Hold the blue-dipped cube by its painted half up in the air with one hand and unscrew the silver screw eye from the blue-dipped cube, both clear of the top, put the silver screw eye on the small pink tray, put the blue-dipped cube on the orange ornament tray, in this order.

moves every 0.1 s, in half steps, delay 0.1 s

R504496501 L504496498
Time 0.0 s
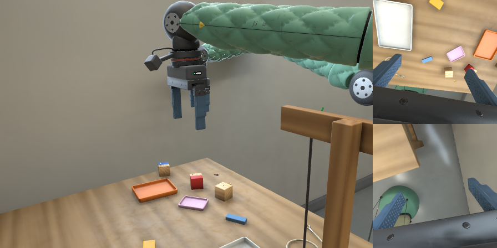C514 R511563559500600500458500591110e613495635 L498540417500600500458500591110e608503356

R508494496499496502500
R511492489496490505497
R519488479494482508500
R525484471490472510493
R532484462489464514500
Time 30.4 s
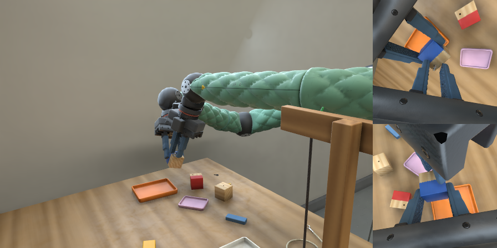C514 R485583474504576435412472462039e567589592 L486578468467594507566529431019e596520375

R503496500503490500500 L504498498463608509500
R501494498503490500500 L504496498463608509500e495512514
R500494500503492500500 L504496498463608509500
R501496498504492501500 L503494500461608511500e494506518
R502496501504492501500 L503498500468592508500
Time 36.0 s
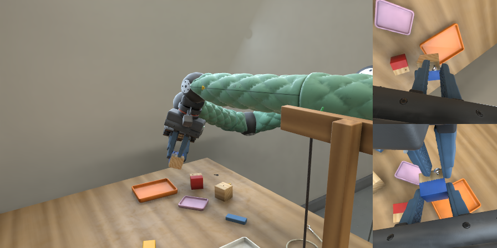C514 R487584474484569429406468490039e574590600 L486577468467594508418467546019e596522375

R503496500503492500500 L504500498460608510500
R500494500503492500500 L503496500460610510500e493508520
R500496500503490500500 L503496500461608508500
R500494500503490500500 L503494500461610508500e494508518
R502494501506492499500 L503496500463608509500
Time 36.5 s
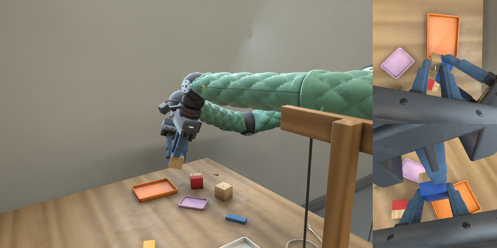C514 R486584474491570430407469481039e572590598 L487578468467594507499492600019e596521375

R502494501506492499500 L503496500463608509500e495506516
R501496498503490500500 L504496498461608508500
R501496498503490500500 L503494500460608510500e494510518
R500494500503492500500 L503496500460610510500e494508518
R501494498503492500500 L503498500463610509500
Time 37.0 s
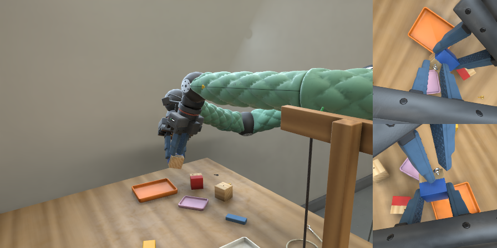C514 R486584474497573432409470472039e570589595 L486578468467594507581525553019e596520375

R503496500503490500500 L504496498463606509500e493512515
R500496500503490500500 L502498497463608509500
R500494500503492500500 L503494500460610510500e494510518
R500494500503492500500 L503498500460608510500
R502494501504492501500 L503494500461608511500e494504518
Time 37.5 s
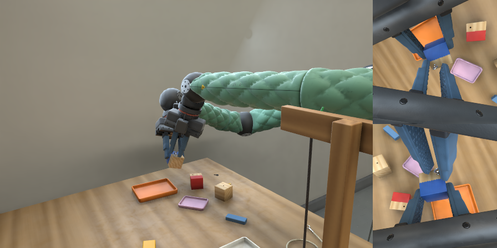C514 R485584474503575433411471464039e568589592 L486578468467594508583533455019e596520375

R502496501506490499500 L504498498460610510500
R501496498504490498500 L504496498460610510500
R501494498503490500500 L503498500463608509500e492514517
R501496498503492500500 L501496498463608509500
R501496498503492500500 L503494500463608509500
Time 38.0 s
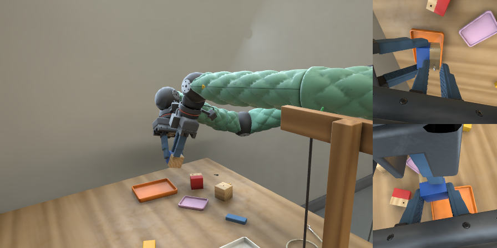C514 R485583474508577436414473456039e565588590 L486578468466594508512512401019e597519375

R501496498503492500500 L504496501464600508500e494512518
R500494500503492500500 L504498498470582507481
L504496498481556505500
L503494500493524502500
L503496500
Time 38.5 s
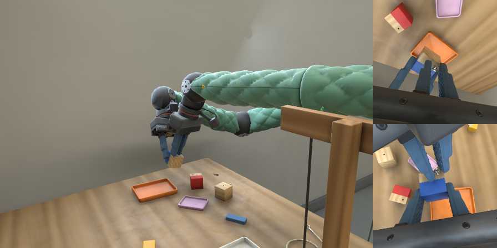C514 R484583474513578438417475450039e564587587 L486578468466594508439484422009e597519375

hold
L503496500506482499500
R504496498500504500500 L503496500515456497500e494510518
R506498499499506502500 L503496500525428494500
R506496499497508500500 L503494500533406493500
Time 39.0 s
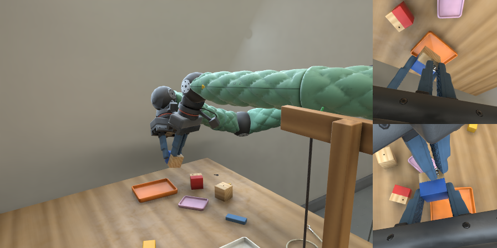C514 R485583474512578438416474452039e564587588 L486578468467594508453491412008e597519375

R506496499497508500500 L503494500538396494500e492518514
R506498499497508500500 L501496498539390492500
R506498499498508503500 L502496497537392491500e492514517
R506498499497510500500 L502496497539388492500
R506496499497510500500 L502494497538390494500e493510515
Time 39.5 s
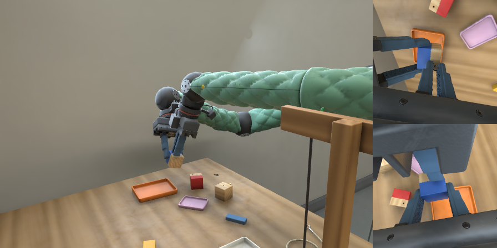C514 R485583474507576435413472459039e566588590 L487578468467594508535520409008e596520375

R506498499497508500500 L502498497537390491500
R504496501496508502500 L502496497537392491500e493510520
R504498501498508503500 L501496498537392491500
R504496501499510502500 L502496497539390492500
R504496501497510500500 L502496497539388492500e493516515
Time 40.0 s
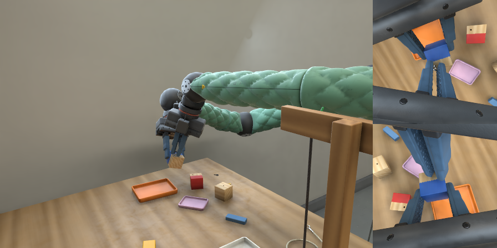C514 R486584474500574433410470468039e569589594 L487578468467594508594533499008e596520375

R503496500497508500500 L502496497537390491500
R502496501496508502500 L502494497537392491500e493510520
R503496500496510502500 L504496498539390492500
R503496500496510502500 L504496498539392492500e492518514
R504496501497510500500 L504496498540390490500e493514515
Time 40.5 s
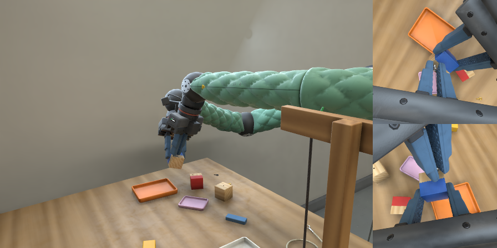C514 R486584474494572431408469476039e571590596 L486577468466594508550511586008e596521375

R503496500497510500500 L504496498540392490500
R503498500497510500500 L504498498539392489500
R503496500496510502500 L503494500537392491500e494514518
R503496500496510502500e505502504 L504494501539392492500
R503494500497510500500 L504494501539392492500
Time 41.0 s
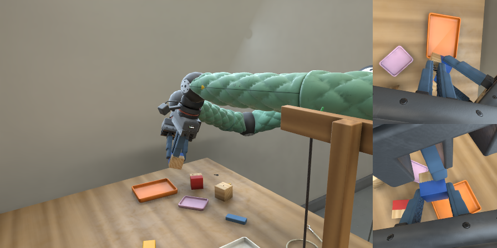C514 R486584474488570430407468484039e573591599 L486578468467594508465480591008e596521375

R504496498497510500500 L506496499539392492500
R505498496497510500500 L504498498537392491500e492522517
R504498498497510500500 L503496500539390492500e492516517
R504496498497508500500 L503496500536396492500
R504498498497506500500 L504496501532414494500e493514515
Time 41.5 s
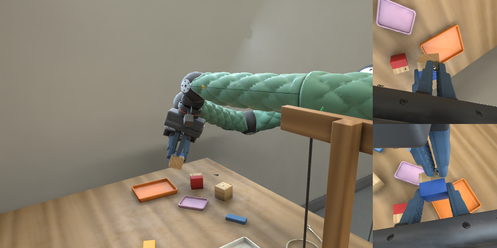C514 R487584474481568429406467494039e575590602 L486577468467594507406467502008e596523375

L503496500524438495500
R504496498500502500500 L503496500511468499500
hold
hold
hold
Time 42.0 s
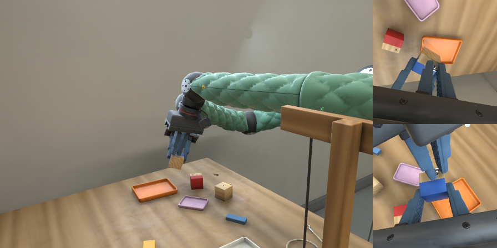C514 R487584473479567429406467497039e576591602 L487577468467594507411471464008e596523375

L503496500500500500511
hold
hold
hold
L501496498496514502500
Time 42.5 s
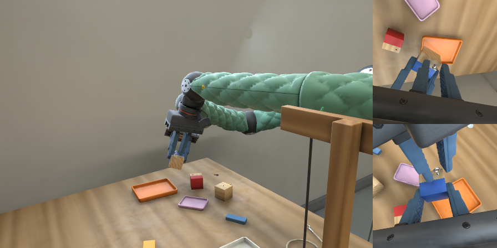C514 R487584473479567429406467496039e575591602 L487577468467594507411472464019e596523375

R503496500500498500500 L501496498486538505500
R500496500502494501500 L503496500478566506500
R500496500503492500500 L503496500468590508500e495504516
R501494498503490500500 L504496498463606509500
R503494500503490500500 L504494498461608508500
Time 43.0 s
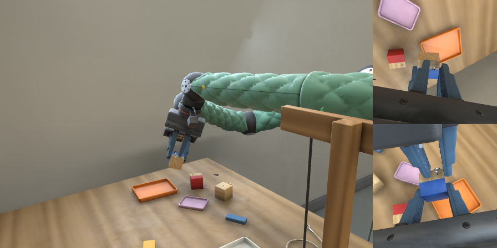C514 R487584473483568429406468491039e574591601 L486577468466594508411466529019e596522375

R502494501503492500500 L503496500461608508500e494508518
R500496500503492500500 L503496500460610510500
R501494498503490500500 L503496500463608509500e495504516
R503496500504490501500 L503498500461610508500
R500494500504492501500 L503496500463608509500
